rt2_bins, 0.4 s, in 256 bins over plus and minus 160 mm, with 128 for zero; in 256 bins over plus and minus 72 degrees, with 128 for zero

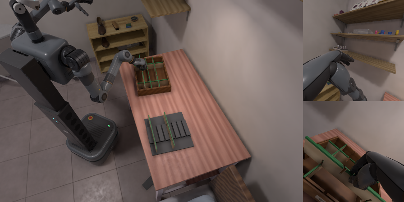R 480 -387 126, 6 -7 -100, 63 -77 10, 0, tips 17 38 122, 24 54 124, 6 53 123, -13 42 57. L 556 65 498, 40 -74 -54, -90 -21 -38, 96, tips 17 13 122, 29 -106 123, 6 -107 125, -18 -107 121. Base. Camera -440 -927 1187, 51 26 -82, 43 -90 -2

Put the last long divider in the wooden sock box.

0 128 128 115 129 128 128 255 128 128 128 128 127 127 128 128 128 128 128 128 128 128 128 128 128 128 0 128 128 128 128 128 128 128 128 128 128 128 128 128 128 128
